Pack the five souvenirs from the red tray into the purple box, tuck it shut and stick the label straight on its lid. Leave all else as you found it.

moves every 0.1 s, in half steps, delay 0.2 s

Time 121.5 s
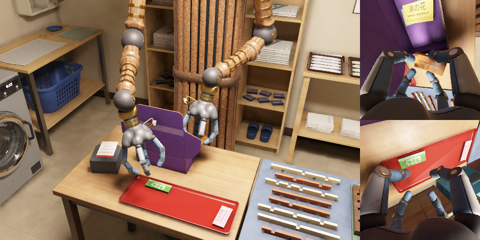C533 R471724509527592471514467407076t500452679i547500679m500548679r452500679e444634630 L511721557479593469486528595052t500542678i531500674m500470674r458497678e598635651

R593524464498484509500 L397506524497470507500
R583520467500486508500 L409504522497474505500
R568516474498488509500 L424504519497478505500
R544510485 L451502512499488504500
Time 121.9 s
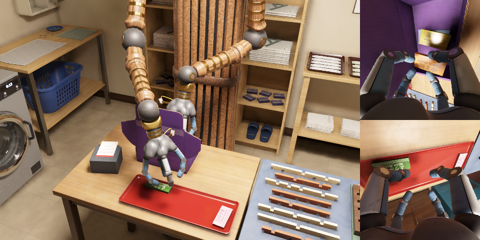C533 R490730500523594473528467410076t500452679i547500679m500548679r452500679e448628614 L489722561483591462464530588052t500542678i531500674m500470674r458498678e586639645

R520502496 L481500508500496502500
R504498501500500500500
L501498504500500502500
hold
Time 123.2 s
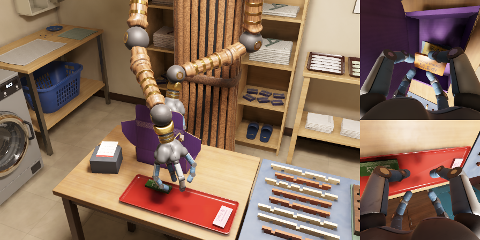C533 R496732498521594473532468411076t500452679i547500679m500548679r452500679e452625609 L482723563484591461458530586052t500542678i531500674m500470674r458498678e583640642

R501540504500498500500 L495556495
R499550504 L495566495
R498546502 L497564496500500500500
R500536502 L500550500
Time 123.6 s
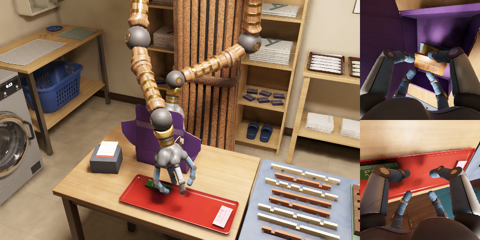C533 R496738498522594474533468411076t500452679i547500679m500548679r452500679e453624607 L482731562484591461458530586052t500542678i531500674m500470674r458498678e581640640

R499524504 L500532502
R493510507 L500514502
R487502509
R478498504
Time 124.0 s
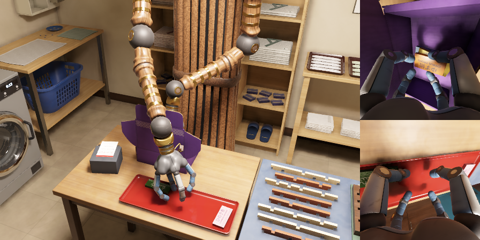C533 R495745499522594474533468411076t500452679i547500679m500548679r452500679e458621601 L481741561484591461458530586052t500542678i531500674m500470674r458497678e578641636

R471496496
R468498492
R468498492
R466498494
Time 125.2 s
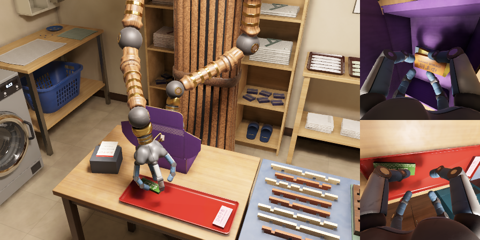C533 R474736506524595478530471409076t500452679i547500679m500548679r452500679e444628615 L481741561484591461458529586052t500542678i531500674m500470674r457498678e578641636

R493498507
hold
R503498504502500500500
hold
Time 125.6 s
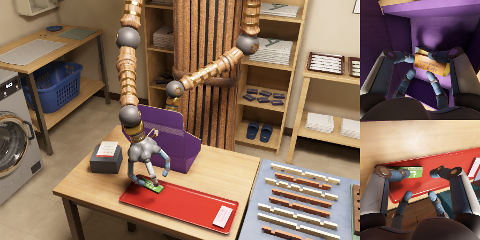C533 R471735510527595485527478406076t500452679i547500679m500548679r452500679e441628617 L481741561484591461458529586052t500542678i531500674m500470674r457498678e578641636

hold
R509512504503506507500
R519528502507512513500
R521542502507512513500
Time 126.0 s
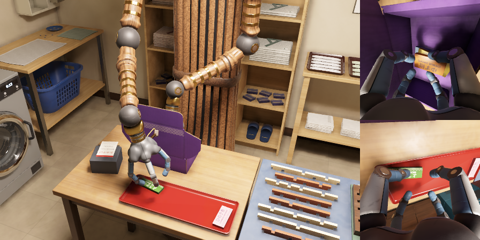C533 R471736510525596486526480405076t500452679i547500679m500548679r452500679e442628615 L481741561484591461458530586052t500542678i531500674m500470674r457498678e578641636

R516546501504510509500
R509540504503506506500
R503528504
R499514504
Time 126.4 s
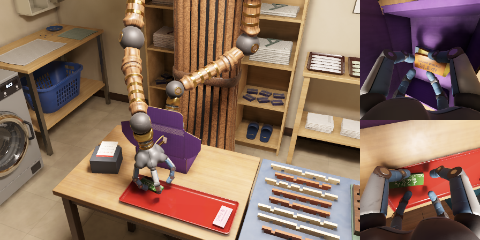C533 R475746511518598489520485403076t500452679i547500679m500548679r452500679e448624607 L481741561484591461458529586052t500542678i531500674m500470674r457498678e578641636

hold
hold
hold
Rt500498500
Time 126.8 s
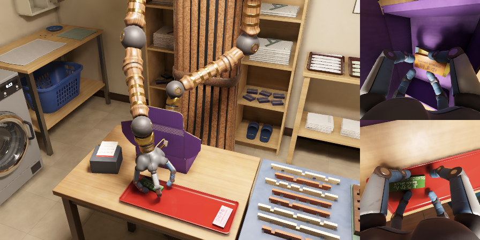C533 R474748511517598489520486403075t500453679i547500679m500548679r452500679e449623606 L481741561484591461458529586052t500542678i531500674m500470674r457498678e578641636

R500500502
Rt500497500e512500498 Lr511509496
hold
Rt500498501e519504502
hold
Re518502500
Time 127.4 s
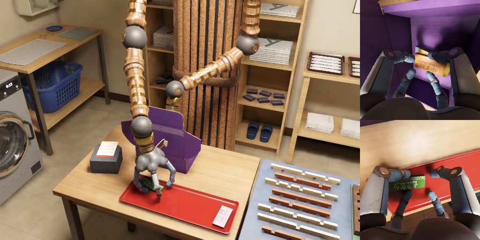C533 R474748511517598489520485403076t500452678i547500679m500548679r453500679e451624606 L481741561484591461458529586052t500542678i531500674m500470674r457497678e578641636

hold
R503500504e518500500
Rt500500501i498500500m500498500r501500500e518500500 Lt500492497r510507497
R501500504t500507500i493500500m500493500r507500500 L500498502t500497499r504503499
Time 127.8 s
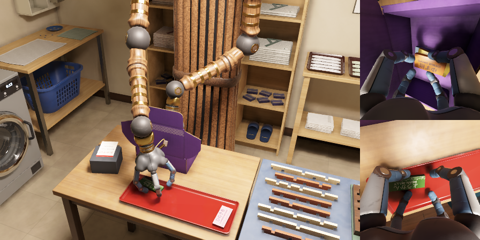C533 R474748511518598489520486403076t500452679i547500679m500548679r452500679e453625607 L481741561484591461458529586052t500542678i531500674m500470674r457497678e578641636

R499500504t500512500i488500500m500488500r512500500 Lt500501500r499500500
R497502505t500512500i488500500m500488500r512500500 L500496502i501500500m500499500
R494500503t500511500i489500500m500489500r512500500 L500494502t500502500i503500500m500497500r499501500
R495500505t500501498i498500498m500498498r504498498 L500494502t500502500r498501500
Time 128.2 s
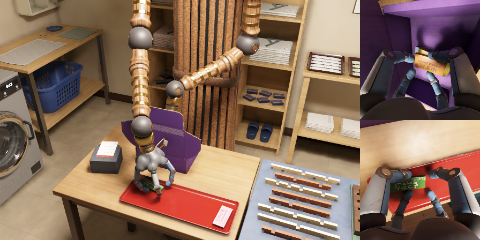C533 R474748511517598489520486403060t500461679i540500679m500540679r459501679e455625608 L481741561484591461458530586053t500543678i531500674m500470674r456496679e578641636

R497502505t500503496i495500496m500495496r509496495 L500492500t500504500i506500501m500494501r496501500
Rt500506495i492500494m500492494r513494492 L501470504t500510500i514500503m500484503r490502500
R498498502r511495495 L503440507t500507500i516500504m500483504r493502500
R498472502t500509498i493500498m500493498r512494496 L525426505i514500503m500485503r496502500
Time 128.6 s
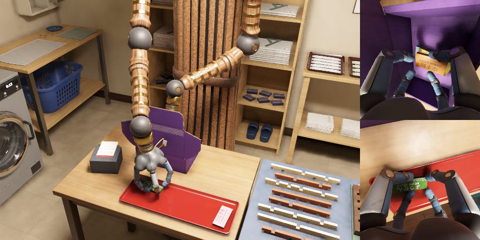C533 R473749512517598489520486403050t500463678i532500676m500532676r463503678e455626609 L482739561484591461458530586061t500547679i535500674m500466674r453497679e579641637

R498438502t500509497m500498500 L553430500i508500502m500492502
R480420510498502500500m500500501r511492496 L576448493502500500500i504500501m500495501e545484544
R453422521498504500500 L595470488502502502500e549482543
R428438528498508502500m500499500r510490496 L605482484502502502500i502500501
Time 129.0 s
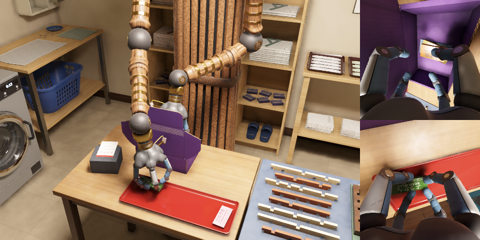C533 R473743512517598489520485403042t500464678i525500674m500525673r465505677e454629614 L487726562484591461458529586083t500553679i550500678m500450678r447499679e584639644

R413456533498510502500 L604486482502502500500
R405468537498510502500 L602486480502502500500
R403472537498510502500t500508497r511489496 L602486478
R403470537498510502500 L600486470502500500500
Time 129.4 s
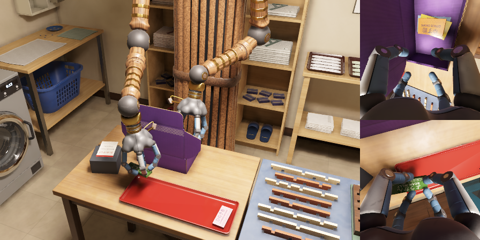C533 R456728518516598486514484402042t500464678i524500674m500525674r465504678e450636631 L511720558482592464460526588085t500553679i553500679m500448678r447499679e597634656

R404470539498510502500 L596490459502502500500e527490503
R406470543498512502500 L585494443e517500484
R410470548498514502500 L574500429500502500500
R417470557498516502500 L555504414500502500500
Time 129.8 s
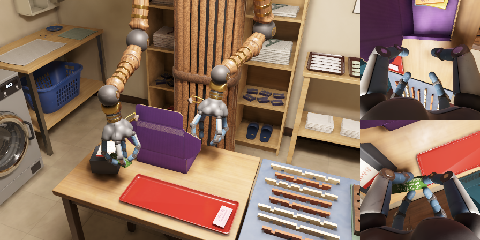C533 R438723525514598483508482402042t500463678i524500674m500525674r464503678e449638638 L530718551481592466460525588086t500553679i553500679m500448678r447499679e602631659

R421468564496520503500 L535508406498502498500
R433470576496524501500 L517514401497502496500
R445472586496528501500 L505516399498502498500
R463474595498530498500 L493518400496502499500
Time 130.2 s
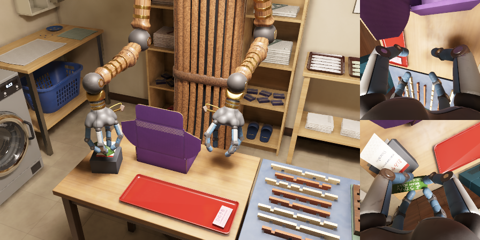C533 R417715539510597479494479402042t500463678i524500674m500525674r464503678e452641651 L543719530480592466463525589086t500553679i553500679m500448678r447499679e597637646

R481476602496532499500 L489518400495502497500
R500480604496534499500 L487518401495502497500
R514484605495536497500 L485518401
R527488599495536497500 L485520401498502498500
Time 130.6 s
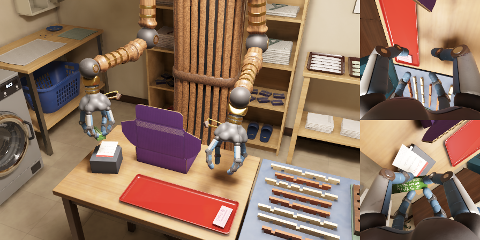C533 R410710559505596473471476407042t500463678i524500674m500525674r464503678e464642669 L541724507480591464465527590086t500553679i553500679m500448678r447499679e584641628

R540494590497536496500 L484518399496502499500
R553498573497536496500e555480585 L484518399
R566504558497536494500e538478588 L483518401498500498500
R581512537497536496500e531476575 L483516412
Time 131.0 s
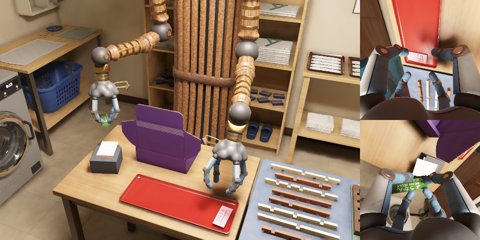C533 R417707580500595470446474420042t500463678i524500674m500525674r464503678e480639688 L538728485480591463466529590086t500553679i553500679m500448678r447499679e569641608

R593518517499534496500e520480561 L485512425
R601520495499528496500e509486537 L493506454
R600524479501524496500e508494511 L499502486
R597526467502520498500e498504492 L500498502
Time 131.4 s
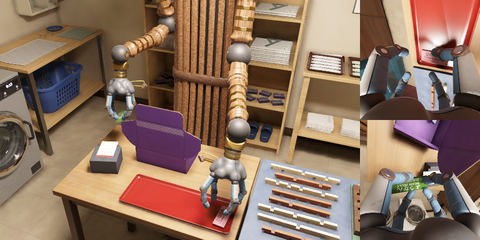C533 R432710586495595469428475435042t500463678i524500674m500525674r464503678e484635700 L535732468480591463467529590086t500553679i553500679m500448678r447499679e561638593

R594526461502518498500e479512484
R591526456501516496500e478514472
R589526454501516496500e486512460
R589526454501516496500
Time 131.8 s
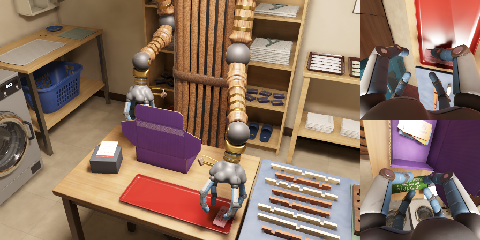C533 R456716578491595471417477449042t500463678i524500674m500525674r464503678e482636698 L535732466480591462466530589086t500553679i553500679m500448678r447499679e560638591

R589526454501516496500
R578522460502514498500
R565516469500510498500
R542510484499506496500
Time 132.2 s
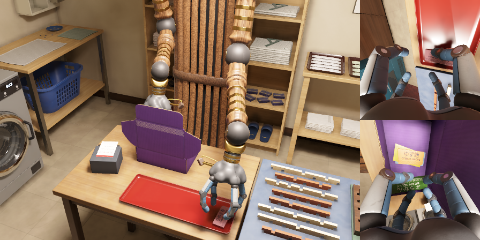C533 R473722568490596473412479458042t500463678i524500674m500525674r464503678e480638690 L534732466480591462466530589086t500553679i553500679m500448678r447499679e560637591

R517504495
hold
hold
hold
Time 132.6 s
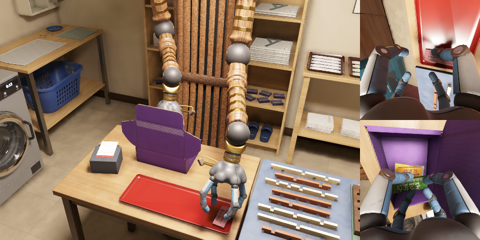C533 R482725563489596475409480463042t500463678i524500674m500525674r464503678e478640684 L535732466480591462466530589086t500553679i553500679m500448678r447499679e560637592

hold
R498498502
hold
hold
R496522499 L502502532i498500499r501501500
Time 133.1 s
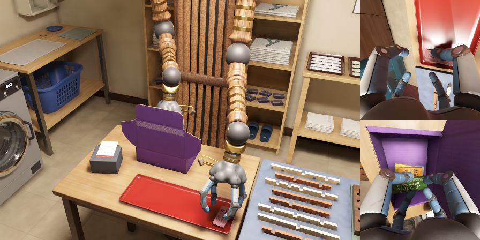C533 R482725563490596474409481462042t500463678i524500674m500525674r464503678e478640684 L535732466480591462466530589086t500553679i553500679m500448678r447499679e560637591

R495546497500502500500 L504508562t500496499i493500498m500505499r506501499
R495554497 L504514585t500499500i499500500m500501501r502500500
R498550500 L504518585t500497499i496500499m500504499r504500499
R500540502 L504534560t500501501i503500501m500499501r498500501
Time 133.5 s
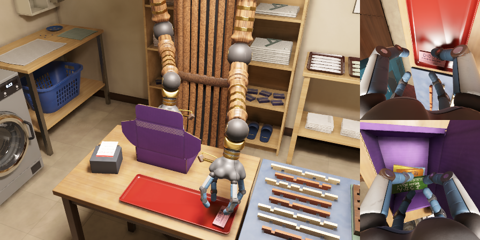C533 R482733562490596475409481463042t500463678i524500674m500525674r464503678e477640681 L535734476481591462466530589081t500550678i549500678m500450678r450500678e565640602

R500526502 L501548528
R498512500 L500546508
L498536502
L495518497
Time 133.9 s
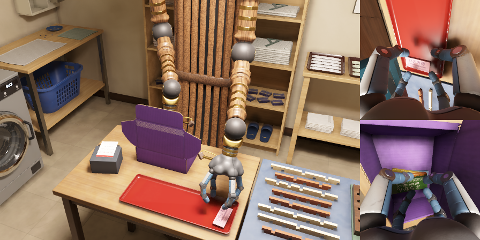C533 R482739562490596474409481463041t500464678i524500674m500525674r464503678e476641679 L536743485480591462466530589083t500551679i551500679m500449679r449500679e568641606

L493504493
L482496493
L472496493
L466498492
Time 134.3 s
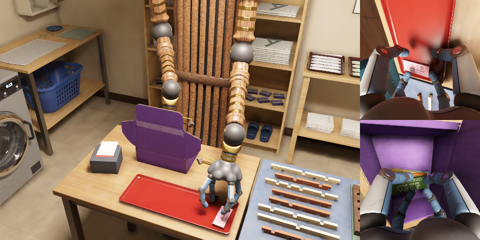C533 R482739562490596475409481463041t500464678i524500674m500525674r464503678e476641679 L534746483480591462466530589083t500551679i551500679m500449679r449500679e566641604

L468494492
L482472491
L499450484500498500500
L508450456r501499499
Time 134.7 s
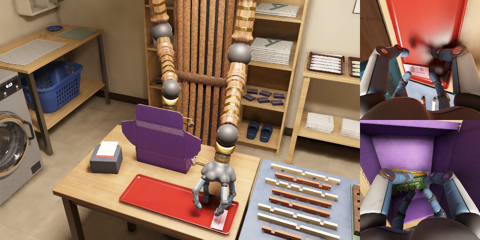C533 R482739562490596475409481463041t500464678i524500674m500525674r464503678e476641679 L528743481481591462466530589083t500551679i551500679m500449679r448501679e564640602

L511464429500496500500
L507474429500492500500
L507482450500492500500
L504490477500494500500
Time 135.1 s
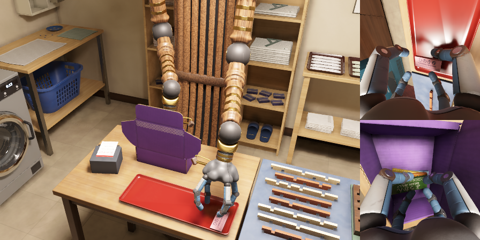C533 R482739562490596475409481463041t500464678i524500674m500525674r464503678e476641679 L530735468482591462463530588083t500551679i551500679m500449679r449500678e559638592

L501494496
hold
Rr510490495
hold
